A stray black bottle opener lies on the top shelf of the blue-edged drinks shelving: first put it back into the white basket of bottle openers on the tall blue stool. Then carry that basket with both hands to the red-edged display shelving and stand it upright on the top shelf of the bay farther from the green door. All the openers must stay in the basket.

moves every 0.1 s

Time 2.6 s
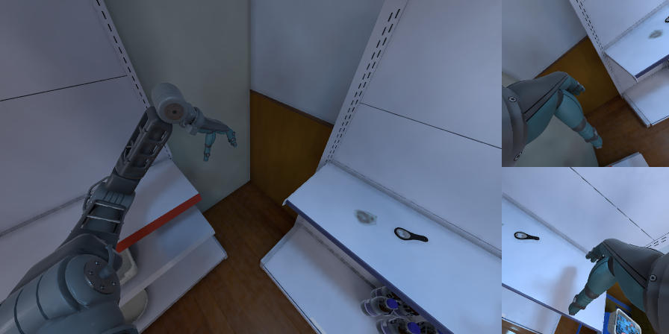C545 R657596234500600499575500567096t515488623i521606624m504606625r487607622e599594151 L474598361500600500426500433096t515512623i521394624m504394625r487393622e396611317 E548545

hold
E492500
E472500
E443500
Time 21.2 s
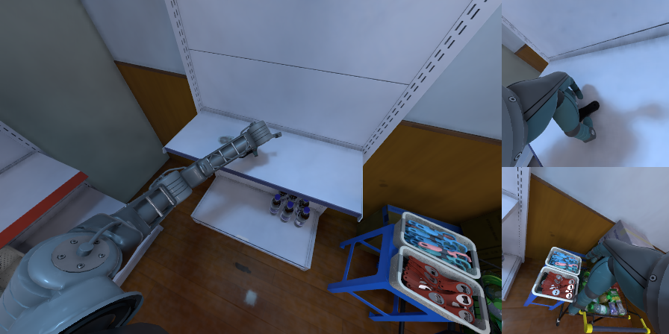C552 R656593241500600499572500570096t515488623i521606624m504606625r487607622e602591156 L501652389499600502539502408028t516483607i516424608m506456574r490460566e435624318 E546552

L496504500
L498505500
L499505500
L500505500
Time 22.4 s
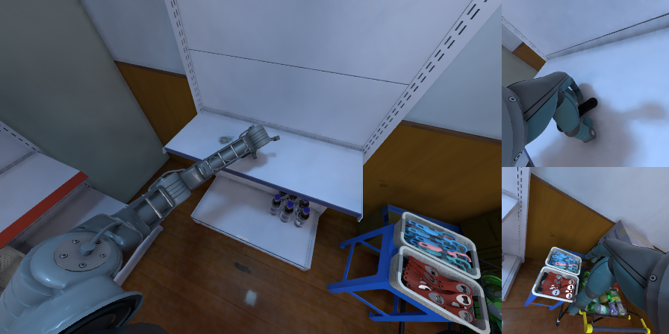C552 R656593241500600499572500570096t515488623i521606624m504606625r487607622e602591156 L500657389500600502538502408028t516483607i516424608m506456574r490460566e434625317 E546552

L499500499
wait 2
L500501500
hold
L500502500
hold
Lt500499500
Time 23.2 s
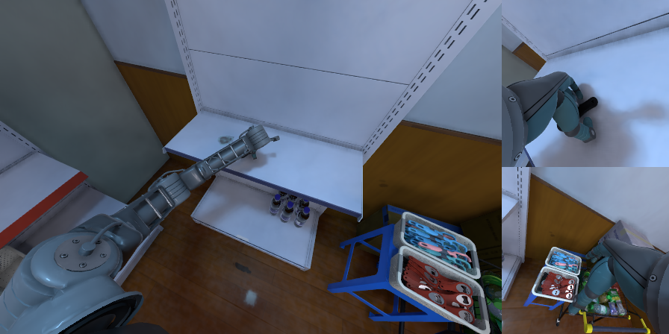C552 R656593241500600499572500570096t515488623i521606624m504606625r487607622e602591156 L500657389500600502538502408028t516483607i516424608m506456574r490460566e434625317 E546552

Lt501499499
Lt501494500i501505500
L500502500499502500500
L500502500498503500500i500505500
R500500499 Li500505500
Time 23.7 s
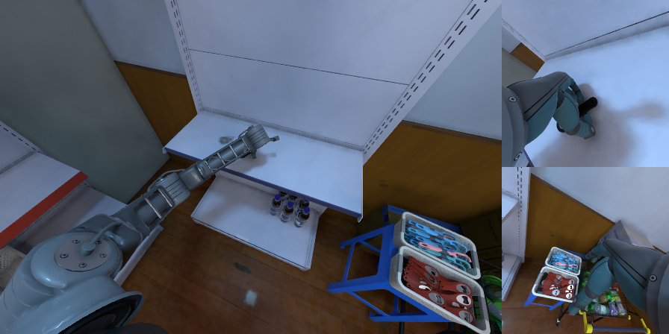C552 R656593241500600499572500570096t515488623i521606624m504606625r487607622e602591156 L500657389500600501536501407020t517478607i517428607m506456574r490460566e433625317 E546552

Li500505500
L500502499i500505501
Lt500497500i500504501
Lt501496500i501504501
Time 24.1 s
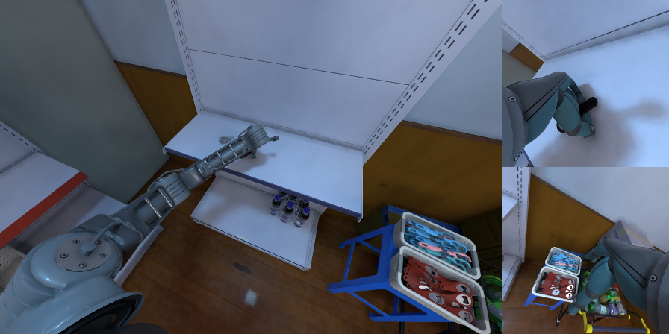C552 R656593241500600500572500570096t515488623i521606624m504606625r487607622e602591156 L500657389500600500536500407016t517476607i517434608m506456574r490460566e433625317 E546552

Lt501496500i501505500
L500503499t501496500i501505500
Lt500497500i500505500
Lt500500499i500501500
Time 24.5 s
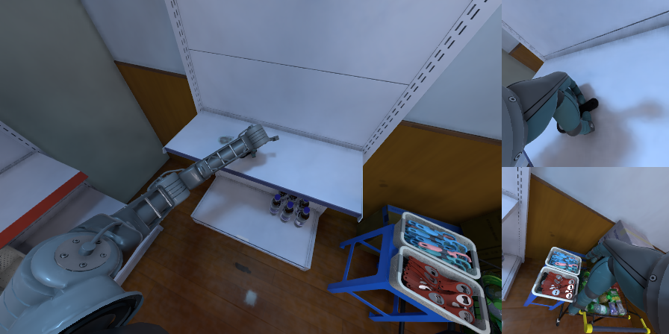C552 R656593241500600500572500570096t515488623i521606624m504606625r487607622e602591156 L500657389500600500536500407010t517473607i518438608m506456574r490460566e433625317 E546552

Lt500496498i500504498m500500498r500500498
Lt500492496i501507496m500500497r500500497
Lm500500497
L500500500t501493497m500500497r500500497
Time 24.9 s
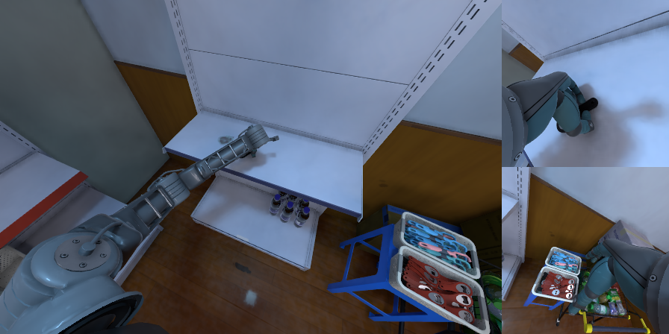C552 R656593241500600499572500570096t515488623i521606624m504606625r487607622e602591156 L500657389500600500536500407009t517471606i518437607m507456571r490460563e433625317 E546552

L500499500i502509496m500500497r500500497
L500497500m500500497
L500494500m500500497r500500497
L500491500
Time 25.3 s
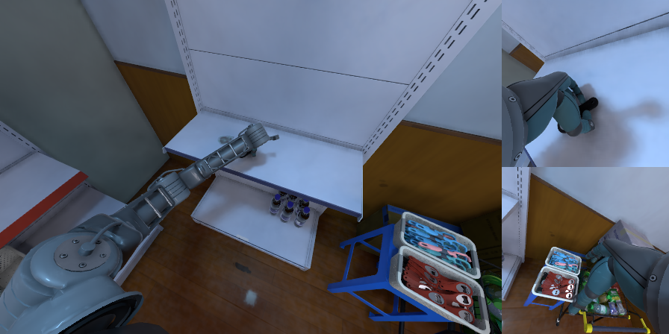C552 R656593241500600499572500570096t515488623i521606624m504606625r487607622e602591156 L500656389500600500536500407009t518471607i518437608m507456567r490460560e433625317 E546552

L500489500t499494496m500500497r500499497
L500488500
L500489500m500500497r500499498
L500490500
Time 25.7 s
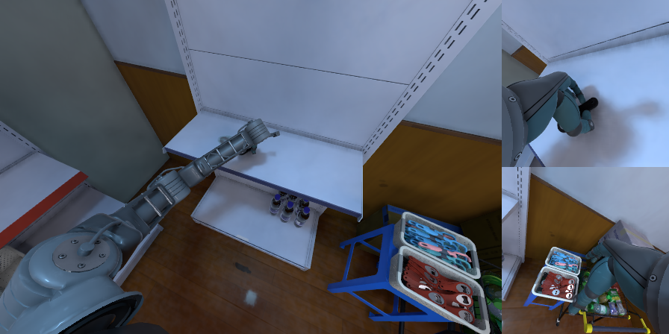C552 R656593241500600499572500570096t515488623i521606624m504606625r487607622e602591156 L500651389500600500536500407009t518471607i519437608m507456564r490458557e434624318 E546552

hold
L500498500m500499499r500499499
hold
hold
L506499495500502500500
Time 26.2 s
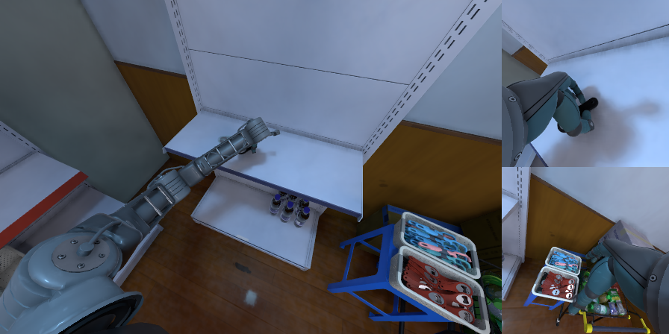C552 R656593241500600499572500570096t515488623i521606624m504606625r487607622e602591156 L500650389500600500536500407009t518471607i519437608m507455563r490457556e434623318 E546552

L514497488500506500500
L525495480500510500500
L533494473500513500500
L538493469500515500500
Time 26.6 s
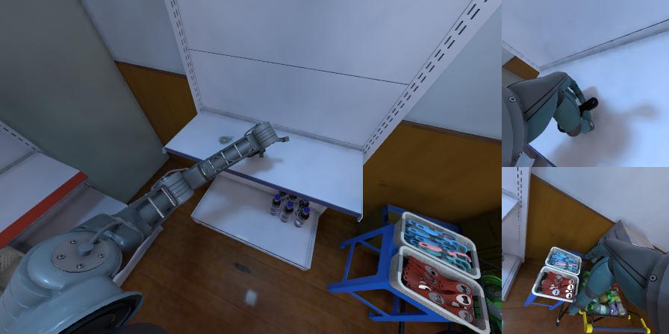C552 R656593241500600499572500570096t515488623i521606624m504606625r487607622e602591156 L509648381500600500524500403009t518471607i519437608m507455563r490457556e437624317 E546552

L540492467500516500500e514501499
L540492467499517500500
L540492467499517500500
L538492469500516500500
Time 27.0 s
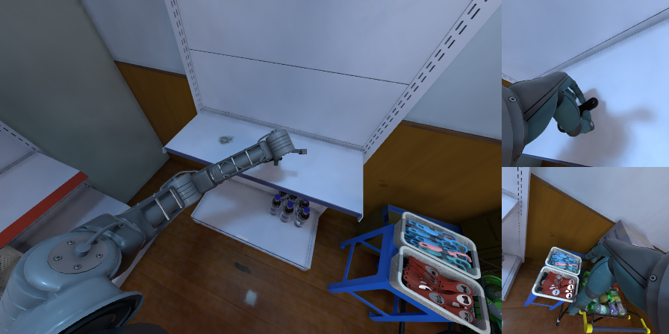C552 R656593241500600499572500570096t515488623i521606624m504606625r487607622e602591156 L526644367499600500500500400009t518471607i519437608m507455563r490457556e444625316 E546552

L535493471500514499500
L526495478500511499500
L517497486500507500500
R499500500 L508499493
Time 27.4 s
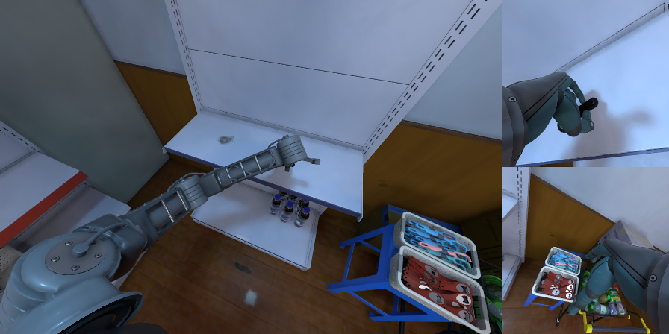C552 R656593241500600499572500570096t515488623i521606624m504606625r487607622e602591156 L538642357500600500483500402009t518471607i519437608m507455563r490457556e450625315 E546552

L503499498499501500500
L500500500
hold
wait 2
L500500501
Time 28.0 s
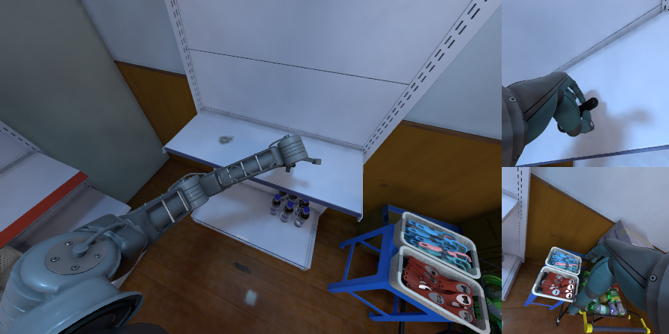C552 R656593241500600499572500570096t515488623i521606624m504606625r487607622e602591156 L539642357500600500482500402009t518471607i519437608m507455563r490457556e450625315 E546552

hold
hold
hold
L500500501 B501499500
B503494501
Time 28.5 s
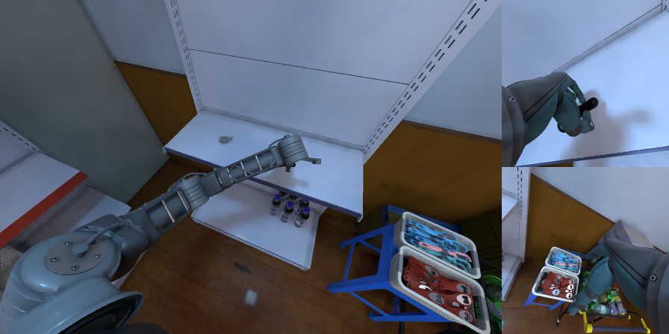C552 R656593241500600499572500570096t515488623i521606624m504606625r487607622e601591156 L539642357500600500482500402009t518471607i519437608m507455563r490457556e450625315 E546552

R501500501 B505487503
B509480505
B512474507
B514467508
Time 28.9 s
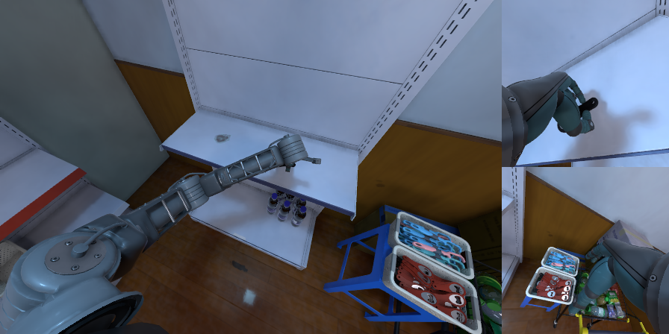C552 R656593241500600500572500570096t515488623i521606624m504606625r487607622e600591157 L539642357500600500482500402009t518471607i519437608m507455563r490457556e449625316 E546552

B516461509
B518455510
B519450512
B521445513
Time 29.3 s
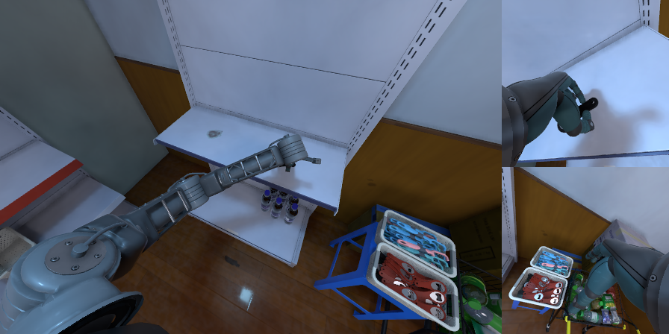C552 R656593241500600499572500570096t515488623i521606624m504606625r487607622e599591157 L539642357500600500482500402009t518471607i519437608m507455563r490457556e448625316 E546552

B523441514
B523438514
B523435515
B523432516
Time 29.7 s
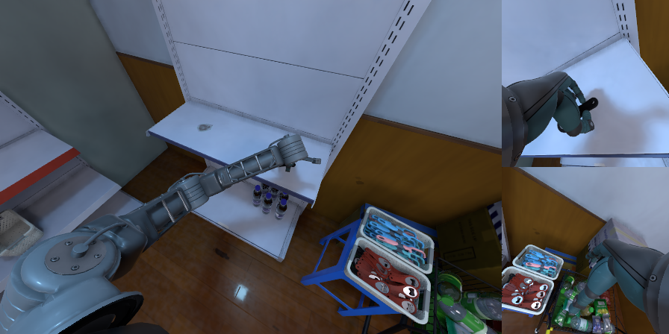C552 R656593241500600499572500570096t515488623i521606624m504606625r487607622e598591157 L539642357500600500482500402009t518471607i519437608m507455563r490457556e448625317 E546552

B523430516
B522430516
B521430516
B520430516
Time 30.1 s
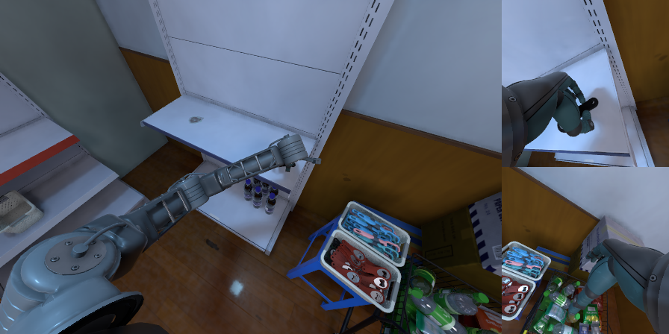C552 R656593241500600499572500570096t515488623i521606624m504606625r487607622e602591156 L539642357500600500482500402009t518471607i519437608m507455563r490457556e450625315 E546552

B519432516
B518434515
B516437514
B514440513
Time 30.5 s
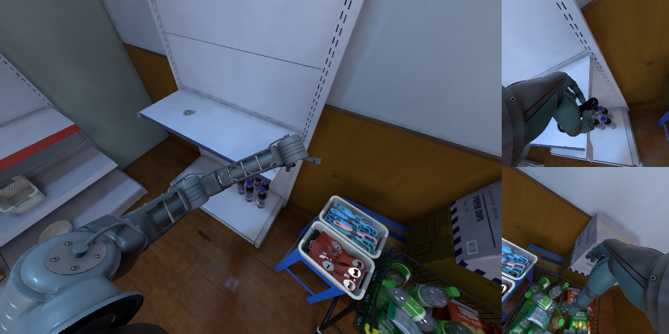C552 R656593241500600499572500570096t515488623i521606624m504606625r487607622e599591158 L539642357500600500482500402009t518471607i519437608m507455563r490457556e448625317 E546552

B513445512
B511450511
B509455510
B508461509
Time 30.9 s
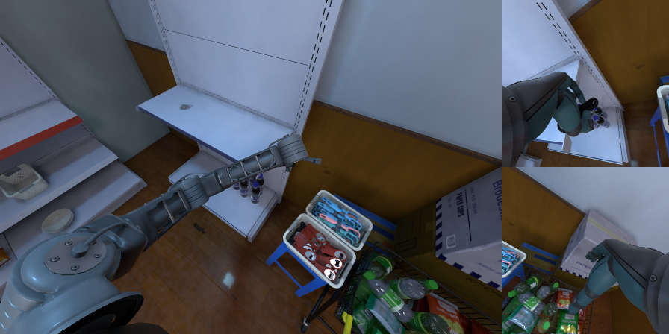C552 R656593241500600499572500570096t515488623i521606624m504606625r487607622e601591156 L539642357500600500482500402009t518471607i519437608m507455563r490457556e450625315 E546552

B507467508
B505474506
B503482504
B502489502
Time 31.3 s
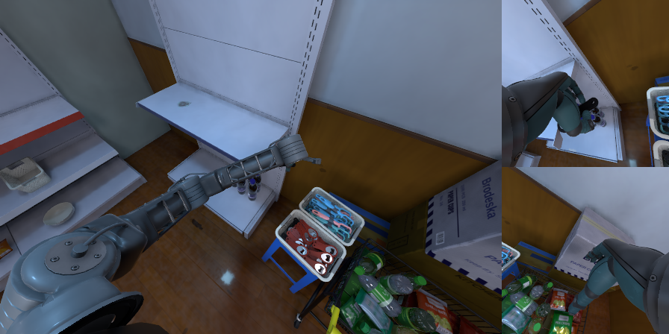C552 R656593241500600499572500570096t515488623i521606624m504606625r487607622e601591157 L539642357500600500482500402009t518471607i519437608m507455563r490457556e450625316 E546552

hold
hold
hold
hold
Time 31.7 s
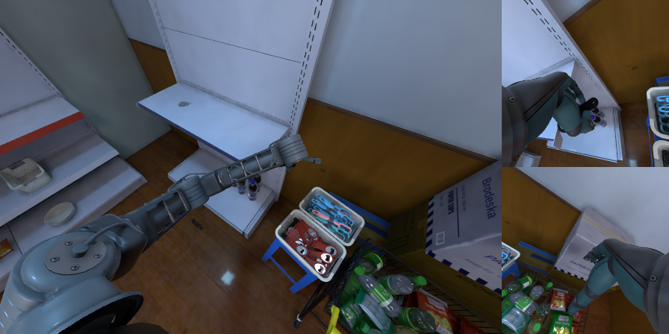C552 R656593241500600499572500570096t515488623i521606624m504606625r487607622e602591156 L539642357500600500482500402009t518471607i519437608m507455563r490457556e450625315 E546552

hold
hold
hold
R499501500t500501500i500499500m500499500r500499500 L500501499
R495506502500498500500t500512501i500488501m500488500r500488500 L503504494500503500500
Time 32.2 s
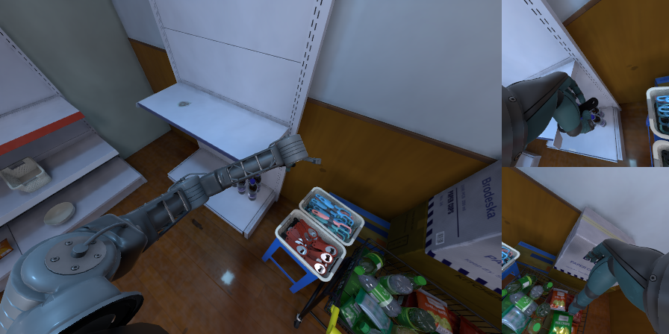C552 R656593241500600499572500570096t515488623i521605624m504606625r487606622e602591156 L539642357500600500482500402009t518471607i519437608m507455563r490457556e450625315 E546552

R490514504500495500500t500511501i500487501 L506508486500506500500
R482525507500491500500t500514501i500487501m500488500r500489500 L509514475500510500500
R475533510500487500500t500513500i500488500m500488500r500488500 L513518467500514500500
R471538511500486500500t500513500i500489500m500488500r500488500 L515522462500516500500
